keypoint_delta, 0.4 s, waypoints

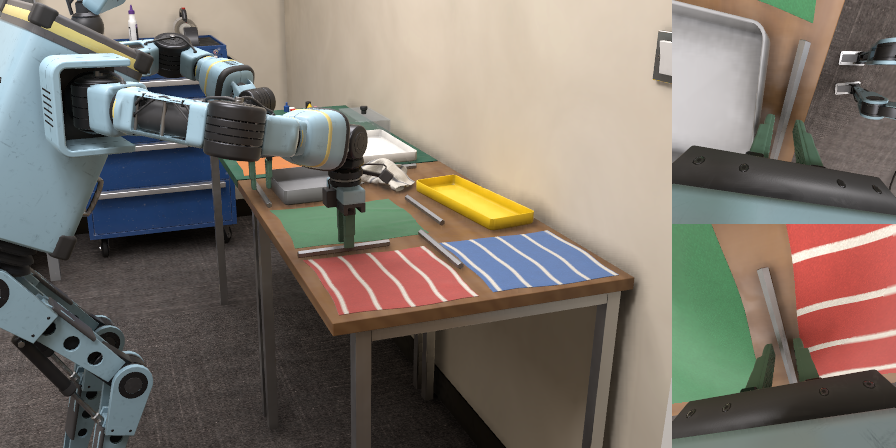R 13 573 1507, 0 100 0, 31 0 -95, 27. L -198 568 1896, 1 100 -1, -96 0 -28, 27. Base. Camera 1381, 0 34 94, 100 1 0

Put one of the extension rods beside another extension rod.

R500509500500500500500500500 L500508500500500500500500500 B500500500
